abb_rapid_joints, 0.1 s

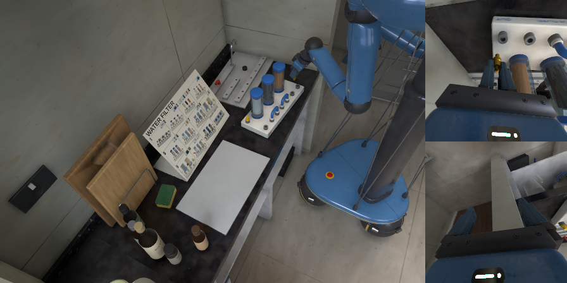R joints -26 -17 127 0 -92 0, 355 -82 868, 27 13 -95, -43 90 0, 94. L joints -3 -20 129 -8 -87 20, 387 229 877, 37 12 -92, -31 95 0, 15. Torso joints 705. Base. Camera -616 1003 1988, 59 -17 -79, -43 -89 -13
T_ROB_R: MoveAbsJ [-25.9,-17.4,126.6,-0.1,-91.8,0.1], vmax, fine, tool0;
T_ROB_R: g_MoveTo 94.0;
T_ROB_L: MoveAbsJ [-3.2,-20.0,128.8,-8.0,-87.1,20.3], vmax, fine, tool0;
T_ROB_L: g_MoveTo 14.6;
Set_torso [704.9];
Set_base [0.0,0.0,0.0];

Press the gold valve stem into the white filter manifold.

T_ROB_L: MoveAbsJ [0.0,-24.5,132.1,-9.9,-87.2,25.3], vmax, fine, tool0;
T_ROB_L: g_MoveTo 0.0;
Set_base [0.1,-0.1,0.0];
